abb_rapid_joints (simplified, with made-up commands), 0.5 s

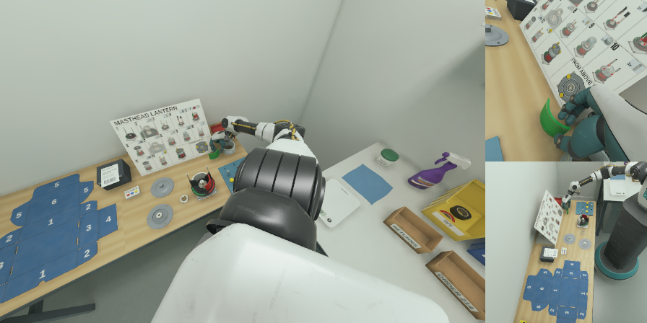R joints -8 58 69 97 -39 -35, 366 -572 848, 7 21 -98, 100 -1 7, 21, tips 15 29 125, 24 65 126, 6 65 126, -10 40 66, -22 39 60. Torso joints 460. Base. Head -69 54. Camera 16 -75 1553, 22 -54 -81, -93 -37 0
MoveAbsJ [-7.8,57.8,69.1,96.5,-39.2,-35.3], v10, fine, tool0;
g_MoveTo 20.8;
Set_thumb [14.7,28.8,124.7];
Set_index [23.7,64.7,125.6];
Set_middle [6.0,64.5,125.7];
Set_ring [-9.7,40.4,66.0];
Set_little [-21.6,39.2,59.9];
Set_torso [460.4];
Set_base [0.0,0.0,0.0];
Set_head [-68.5,53.9];

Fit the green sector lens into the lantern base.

MoveAbsJ [-7.9,57.9,69.1,96.5,-39.2,-35.2], v10, fine, tool0;
g_MoveTo 0.0;
Set_thumb [14.8,39.6,124.8];
Set_index [23.8,52.9,125.7];
Set_middle [6.0,52.7,125.8];
Set_ring [-9.7,40.3,65.6];
Set_little [-21.5,39.2,59.5];
Set_head [-68.5,53.8];
